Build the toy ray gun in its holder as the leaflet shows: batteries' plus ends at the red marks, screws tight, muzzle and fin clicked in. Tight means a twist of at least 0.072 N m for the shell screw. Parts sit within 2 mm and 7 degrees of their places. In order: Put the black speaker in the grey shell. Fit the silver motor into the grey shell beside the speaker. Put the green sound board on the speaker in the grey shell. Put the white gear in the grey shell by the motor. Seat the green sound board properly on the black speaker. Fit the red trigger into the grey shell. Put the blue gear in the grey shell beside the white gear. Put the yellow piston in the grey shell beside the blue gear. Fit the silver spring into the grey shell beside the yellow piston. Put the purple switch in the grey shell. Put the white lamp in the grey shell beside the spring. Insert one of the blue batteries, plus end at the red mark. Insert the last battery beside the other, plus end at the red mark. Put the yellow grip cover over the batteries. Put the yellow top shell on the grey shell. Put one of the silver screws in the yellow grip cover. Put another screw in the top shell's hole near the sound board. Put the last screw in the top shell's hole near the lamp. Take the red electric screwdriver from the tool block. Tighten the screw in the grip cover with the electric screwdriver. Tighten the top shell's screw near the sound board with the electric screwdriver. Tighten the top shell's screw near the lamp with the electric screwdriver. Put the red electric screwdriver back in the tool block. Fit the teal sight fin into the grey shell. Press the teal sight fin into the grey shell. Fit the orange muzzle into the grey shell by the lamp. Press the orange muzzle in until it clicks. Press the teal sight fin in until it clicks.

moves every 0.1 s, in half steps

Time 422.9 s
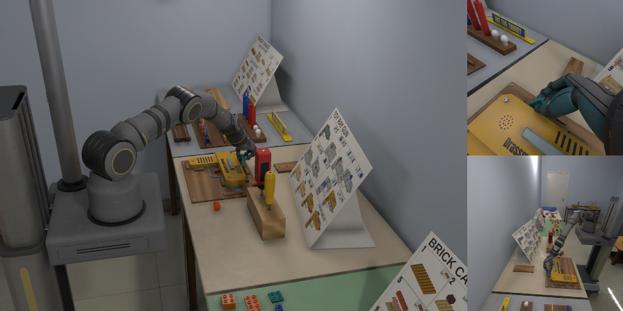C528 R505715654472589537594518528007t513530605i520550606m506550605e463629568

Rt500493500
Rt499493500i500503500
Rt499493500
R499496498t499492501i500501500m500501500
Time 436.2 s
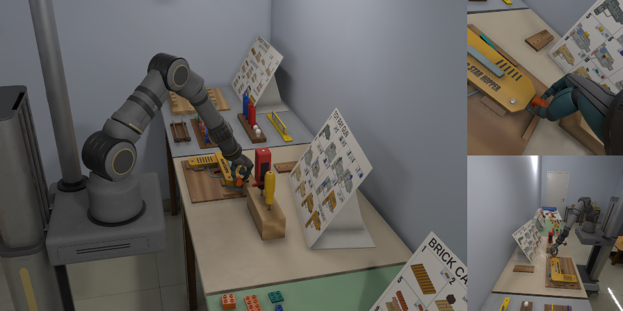C528 R502714611478597511596519522007t513526604i513555605m505538553e456603558

R501528497
R502518499500500500500
hold
hold
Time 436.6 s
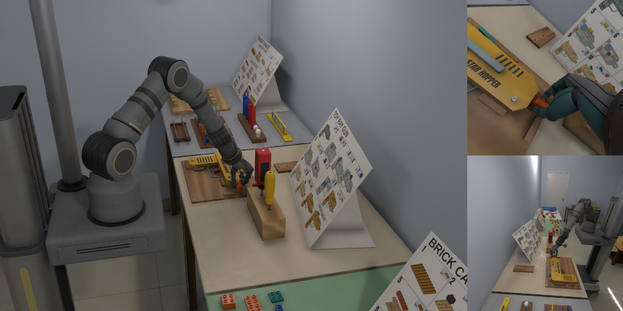C528 R502717611478597511596519522007t513526604i513555605m505538553e456605561

hold
hold
R505500497
R507500496
R507500496499500498500
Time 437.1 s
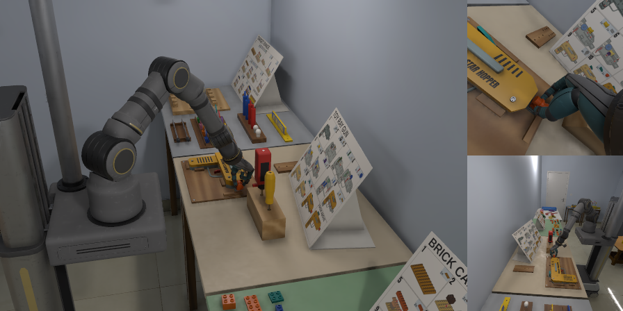C528 R503717611478597511596519522007t513526604i513555605m505538553e456606561

R501502497493500490500
R494502499488500479500
R492502503484500470500
R492500506482500466500
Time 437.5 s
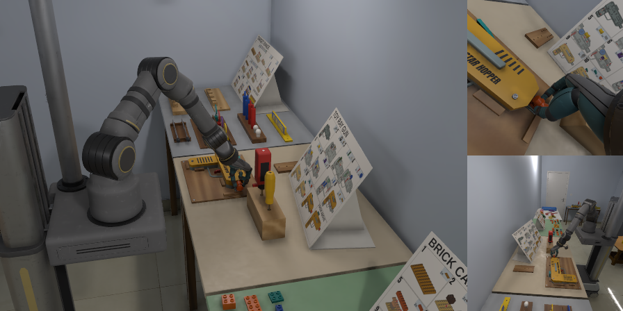C528 R502718611490599504597509521007t513526604i513555605m505538553e448607567

R492500506485500471500
R493502504491500480500
hold
R500502500498500494500
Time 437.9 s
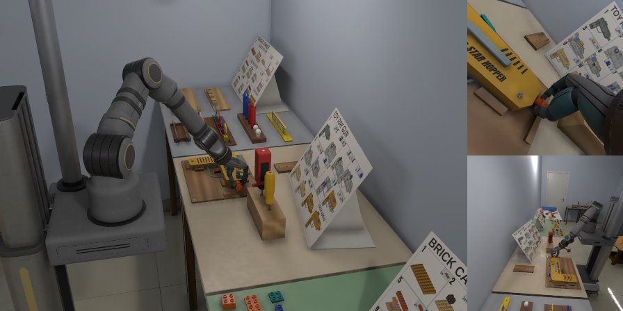C528 R501718611500600499598500521007t513526604i513555605m505538553e437610574

hold
hold
hold
Rt500510497i501490497
Rt500503499i500497499
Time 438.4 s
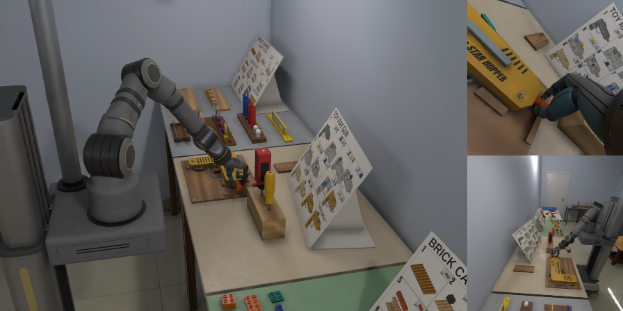C528 R501719611502600498598499521008t513526604i513555605m505538553e436611574

Rt500499500i500501500
Rt500499500i500501500
Rt500498500i500502500
Rt500498500i500502500
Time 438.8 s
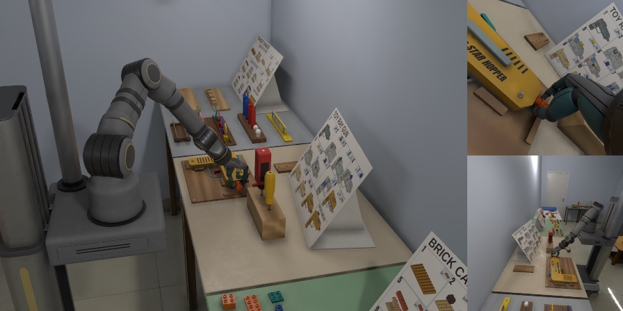C528 R501719611502600498598499521010t513524604i513557605m505538553e436611574

Rt500497500i500503500
hold
Rt500497500i500501500m500499504
Rt500497500m500498506
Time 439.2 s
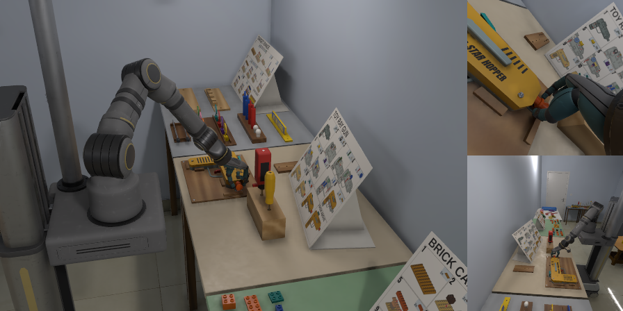C528 R501719611502600498598499521015t513521604i513559605m505537553e436611574

R499496498m500499507
R502476499i500501500m500500505
R504458499m500501504
R522460504m500500502
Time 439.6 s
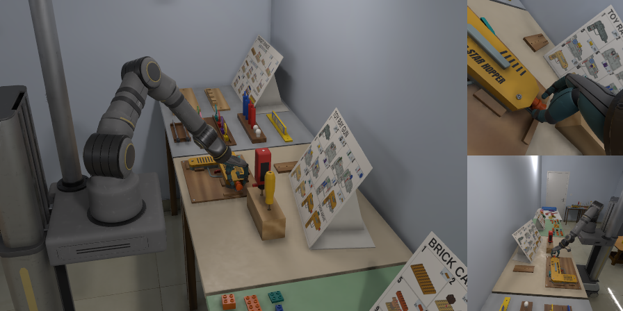C528 R501717611502600498598499521016t513519604i513560605m505536560e436609573

R537474509m500500502
R534488508
R522496504
hold
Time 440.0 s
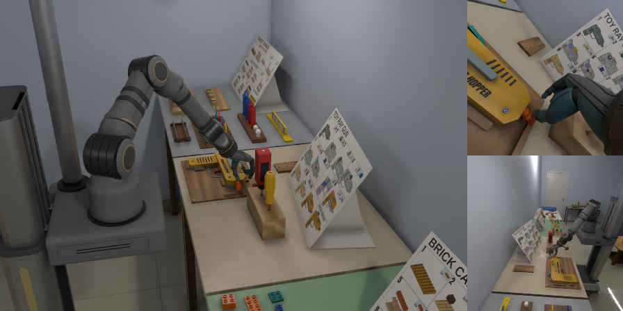C528 R506713613501600498598499521017t513519604i513561605m505536562e441607570

hold
hold
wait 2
R499504498
R499508498
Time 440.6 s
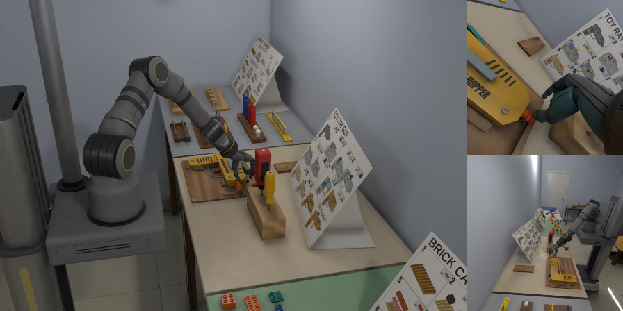C528 R506713613501600498598499521017t513519604i513561605m505536562e441608571

R500512500
R502514499
R502514499
R499514498
